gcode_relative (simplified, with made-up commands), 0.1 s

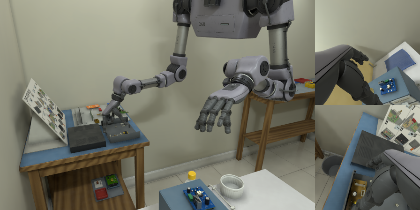R 440 -289 70, -15 27 -95, 84 -46 -27, 69, tips 15 -12 123, 26 102 126, 5 43 74, -11 40 66, -27 38 59. L 437 315 293, 35 14 -93, -94 10 -34, 96, tips 15 12 123, 26 -105 124, 5 -106 125, -16 -106 122, -40 -102 103. Base. Camera 915 654 566, -59 -73 -34, -78 62 1

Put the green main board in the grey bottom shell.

T1 G91 G1 X-2.7 Y-4.6 Z1.9 A-0.8 B-1.2 C-0.7 S68.5
T1 M100 (thumb) -0.2 3.4 0.2
T1 M100 (index) -0.4 -2.5 0.6
